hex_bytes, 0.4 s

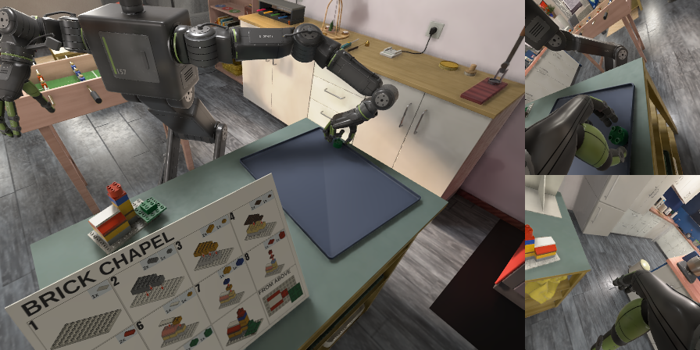R -593 399 628, 0 100 0, -22 0 -98, 96, tips 15 -12 123, 21 106 124, 4 106 125, -13 107 122, -28 104 102. L 280 595 821, 1 100 0, 92 -1 -39, 42, tips 15 -18 124, 23 -75 125, 6 -75 125, -10 -40 66, -21 -39 60. Base. Camera 626, 1 69 73, 100 -1 0

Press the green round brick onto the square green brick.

8008008008008008000008008008008008008008008008008008008008008008007FB7F983B80280080EBC38017AE801800854800800855800800800800800800800800800800
